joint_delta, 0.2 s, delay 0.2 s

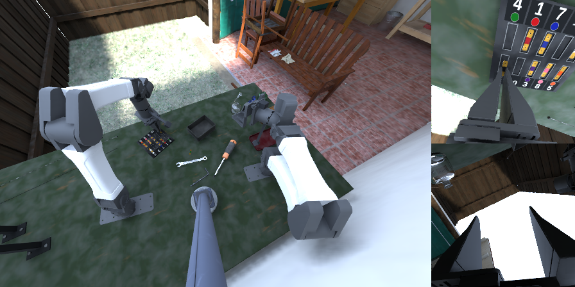R joints -13 -66 164 9 47 0, 288 -235 986, 84 50 -22, -47 86 20, 75. L joints 22 25 94 58 94 56, 385 142 879, 7 5 -100, -56 83 1, 5. Camera -96 -18 1478, 48 -13 -87, -27 -96 0

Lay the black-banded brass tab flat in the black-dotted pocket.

L498503514479500502495
